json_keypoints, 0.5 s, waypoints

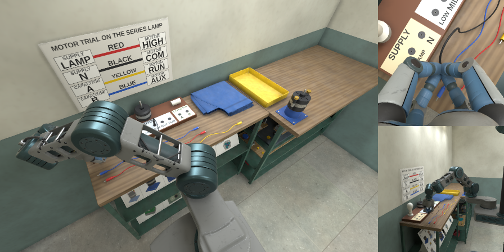R 562 256 102, 30 -39 -87, -93 7 -35, 3, tips 0 -9 155, 8 0 155, 0 12 157, -14 0 157. Base. Camera 11 129 749, 60 -29 -74, -44 -90 0
{"arm": {"points": [526.0, 303.3, 206.3, 572.5, 255.4, 105.9, 551.2, 256.9, 97.9], "thumb": [0.0, -9.3, 154.8], "index": [8.1, 0.0, 155.1], "middle": [0.0, 12.5, 157.5], "ring": [-13.7, 0.0, 156.9]}, "base": [0.0, 0.0, 0.000]}

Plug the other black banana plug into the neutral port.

{"arm": {"points": [513.1, 277.2, 199.3, 589.0, 231.3, 117.8, 572.4, 225.8, 108.0], "thumb": [0.0, -2.3, 150.7], "index": [-4.9, 0.0, 147.1], "middle": [0.0, -5.5, 146.4], "ring": [3.3, 0.0, 146.9]}}
